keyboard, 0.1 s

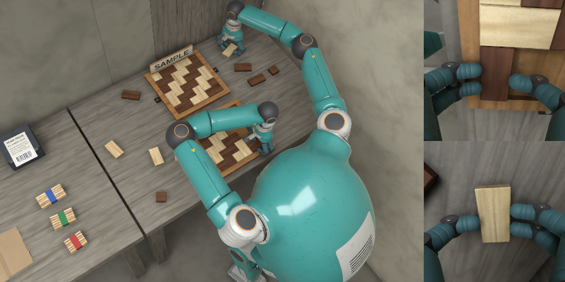R 149 1414 1187, 0 100 0, -81 0 58, 32, tips 0 -24 130, 12 24 131, -12 24 131. L 242 1404 732, 0 100 0, -56 0 83, 28, tips 0 24 130, 12 -21 131, -12 -21 131. Base. Camera 1423, 4 88 47, 100 -5 0

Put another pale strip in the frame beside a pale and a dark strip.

R> x4 thumb 0 -1 0 L> z2 thumb 0 2 0 index 0 -2 0 middle 0 -2 0
